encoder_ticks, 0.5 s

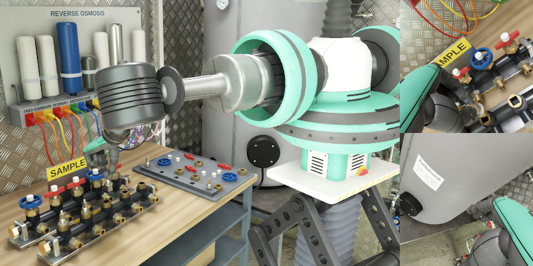R joints 66 118 -15 137 106 -94 58, 264 -355 486, -1 0 -100, 88 -48 -1, 96, tips 15 -12 123, 21 106 124, 4 106 125, -13 107 122, -28 104 102. L joints 71 99 -90 126 45 -49 65, 394 413 156, 0 0 -100, -95 -32 0, 0, tips 15 -38 124, 18 -55 125, 7 -45 63, -10 -42 56, -22 -42 51. Torso joints 335. Base. Camera -505 753 597, 77 -56 -32, -58 -81 1
2799,3390,1874,3606,3252,980,2708,96,15,-12,123,21,106,124,4,106,125,-13,107,122,-28,104,102,2858,3176,1021,3478,2557,1485,2787,0,15,-38,124,18,-55,125,7,-45,63,-10,-42,56,-22,-42,51,335,0,0,2048

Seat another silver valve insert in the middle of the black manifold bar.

2801,3391,1873,3607,3253,980,2708,96,15,-12,123,21,106,124,4,106,125,-13,107,122,-28,104,102,2841,3188,1004,3466,2538,1521,2791,0,19,-52,119,19,-41,119,7,-45,62,-10,-43,56,-22,-42,51,335,0,0,2048
